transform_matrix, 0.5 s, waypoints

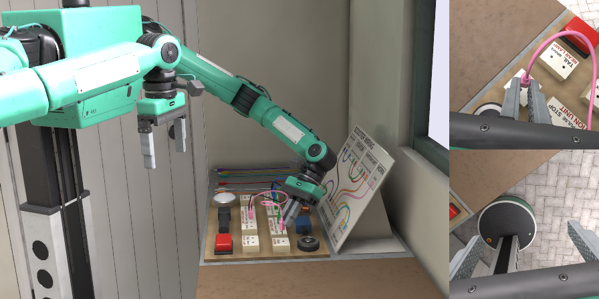R 456 -244 375, 0 0 -100, 1 -100 0, 110. L 573 143 80, -33 -56 -76, -86 51 -1, 11. Base. Camera 1026 -1109 671, -43 86 -27, 90 43 -5
right matrix: 1.000 0.009 -0.005 0.456 0.009 -1.000 0.000 -0.244 -0.005 0.000 -1.000 0.375; gripper: 0.110
left matrix: -0.387 -0.862 -0.327 0.573 -0.651 0.507 -0.565 0.143 0.653 -0.005 -0.758 0.080; gripper: 0.011
base: 0.000 0.000 0.000

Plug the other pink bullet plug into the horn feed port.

left matrix: -0.385 -0.864 -0.325 0.573 -0.654 0.504 -0.564 0.144 0.651 -0.005 -0.759 0.068; gripper: 0.000
